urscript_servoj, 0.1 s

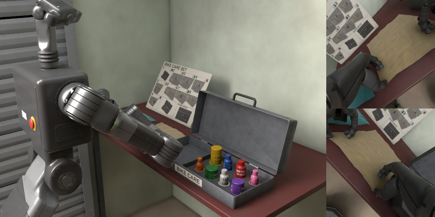R joints 52 14 -79 104 19 -84 67, 418 55 16, -1 0 -100, 96 26 -1, 37, tips 15 21 124, 24 73 125, 6 73 125, -10 40 66, -22 39 59. L joints 11 43 -19 117 31 -72 25, 433 265 16, 0 0 -100, -99 15 0, 37, tips 15 -20 125, 23 -72 125, 6 -73 125, -10 -40 66, -22 -39 60. Torso joints 304. Base. Camera -392 -1177 736, 56 76 -34, 80 -60 -2
servoj([0.9132, 0.2502, -1.3795, 1.8169, 0.3287, -1.4618, 1.1738]) # right
rq_move(156) # right
set_thumb([0.015, 0.021, 0.124]) # right
set_index([0.024, 0.073, 0.125]) # right
set_middle([0.006, 0.073, 0.125]) # right
set_ring([-0.010, 0.040, 0.066]) # right
set_little([-0.022, 0.039, 0.059]) # right
servoj([0.1885, 0.7518, -0.3313, 2.0434, 0.5332, -1.2483, 0.4290]) # left
rq_move(156) # left
set_thumb([0.015, -0.020, 0.125]) # left
set_index([0.023, -0.072, 0.125]) # left
set_middle([0.006, -0.073, 0.125]) # left
set_ring([-0.010, -0.040, 0.066]) # left
set_little([-0.022, -0.039, 0.060]) # left
set_torso([0.304])
set_base([0.000, 0.000, 0.0000])

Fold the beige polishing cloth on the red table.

servoj([0.9115, 0.2500, -1.3806, 1.8156, 0.3265, -1.4601, 1.1744]) # right
set_thumb([0.015, 0.020, 0.124]) # right
set_index([0.023, 0.073, 0.125]) # right
set_middle([0.007, 0.073, 0.125]) # right
set_ring([-0.010, 0.041, 0.066]) # right
set_little([-0.021, 0.039, 0.059]) # right
servoj([0.1849, 0.7506, -0.3323, 2.0403, 0.5299, -1.2426, 0.4284]) # left
rq_move(155) # left
set_index([0.023, -0.073, 0.126]) # left
set_ring([-0.010, -0.040, 0.067]) # left
set_little([-0.021, -0.039, 0.060]) # left
